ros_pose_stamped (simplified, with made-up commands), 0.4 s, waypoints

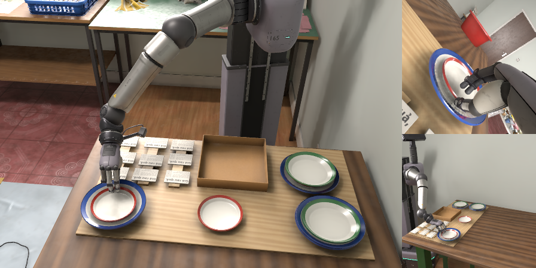R 495 -561 50, 33 -4 -94, 93 -12 34, 16, tips 13 25 104, 20 53 105, 5 53 105, -8 34 55. Base. Camera 1228 -450 796, -77 13 -62, 16 99 1
pose: {position: {x: 0.4948, y: -0.5611, z: 0.0499}, orientation: {x: 0.741, y: 0.650, z: 0.115, w: 0.127}}
gripper: {position: 0.0155}
thumb: {thumb_x: 0.0128, thumb_y: 0.0251, thumb_z: 0.1043}
index: {index_x: 0.0200, index_y: 0.0534, index_z: 0.1050}
middle: {middle_x: 0.0054, middle_y: 0.0530, middle_z: 0.1049}
ring: {ring_x: -0.0083, ring_y: 0.0339, ring_z: 0.0552}
base: {forward: 0.0000, left: 0.0000, turn_left: 0.000}

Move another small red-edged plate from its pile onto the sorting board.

pose: {position: {x: 0.5088, y: -0.5629, z: 0.0404}, orientation: {x: 0.741, y: 0.650, z: 0.115, w: 0.128}}
gripper: {position: 0.0119}
thumb: {thumb_x: 0.0128, thumb_y: 0.0241, thumb_z: 0.1043}
index: {index_x: 0.0200, index_y: 0.0494, index_z: 0.1050}
middle: {middle_x: 0.0054, middle_y: 0.0474, middle_z: 0.1050}
ring: {ring_x: -0.0086, ring_y: 0.0340, ring_z: 0.0549}
